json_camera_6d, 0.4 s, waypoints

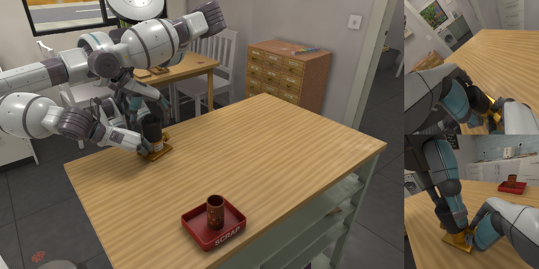R -208 50 1020, 32 34 88, 88 23 -41, 7, tips 25 39 152, 24 77 154, 9 56 79. L -184 -45 1008, 2 85 52, -91 23 -35, 91, tips 22 -2 154, 30 -113 155, 6 -113 155. Camera 1463, -3 -85 -52
{"right": {"position": [-0.208, 0.050, 1.020], "rotation": [0.347, -0.910, 0.226, 0.880, 0.233, -0.414], "gripper": 0.007, "thumb": [0.025, 0.039, 0.152], "index": [0.024, 0.077, 0.154], "middle": [0.009, 0.056, 0.079]}, "left": {"position": [-0.184, -0.045, 1.008], "rotation": [0.419, 0.464, -0.781, -0.908, 0.233, -0.349], "gripper": 0.091, "thumb": [0.022, -0.002, 0.154], "index": [0.030, -0.113, 0.155], "middle": [0.006, -0.113, 0.155]}}

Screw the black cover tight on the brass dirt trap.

{"right": {"position": [-0.207, 0.050, 1.020], "rotation": [0.348, -0.910, 0.226, 0.880, 0.234, -0.414], "gripper": 0.000, "thumb": [0.029, 0.069, 0.140], "index": [0.030, 0.043, 0.138], "middle": [0.009, 0.055, 0.079]}, "left": {"position": [-0.184, -0.045, 1.008], "rotation": [0.065, 0.520, -0.851, -0.998, 0.050, -0.046], "gripper": 0.060, "thumb": [0.022, -0.017, 0.154], "index": [0.030, -0.095, 0.155], "middle": [0.006, -0.096, 0.155]}}
